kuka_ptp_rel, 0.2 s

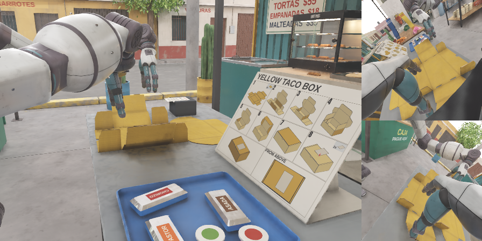R joints 68 57 -44 119 93 -71 -42, 579 -167 168, 7 4 -100, 1 100 4, 118, tips 22 -12 153, 30 127 155, 6 127 154. L joints 72 30 -28 84 83 -97 -56, 755 170 167, -3 -4 -100, 2 100 -5, 119, tips 21 12 152, 30 -128 154, 5 -128 154. Torso joints 460. Base. Camera 465 -1042 374, 33 90 -28, 94 -35 0

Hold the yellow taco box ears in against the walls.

R: PTP_REL {A1 -3.03, A2 1.62, A3 -0.23, A4 5.40, A5 -7.28, A6 5.35, A7 1.54}
R: GRIP(109.3)
R: SET_thumb({thumb_x 0.1, thumb_y 0.0, thumb_z -0.4})
R: SET_index({index_x -0.1, index_y -2.4, index_z -0.2})
R: SET_middle({middle_x 0.0, middle_y 0.1, middle_z 0.0})
L: PTP_REL {A1 2.11, A2 -2.21, A3 -1.95, A4 -5.25, A5 -0.75, A6 -1.08, A7 -0.42}
L: GRIP(112.2)
L: SET_thumb({thumb_x 0.1, thumb_y 0.1, thumb_z -0.4})
L: SET_index({index_x 0.0, index_y 0.2, index_z -0.3})
L: SET_middle({middle_x 0.0, middle_y 3.5, middle_z 0.0})
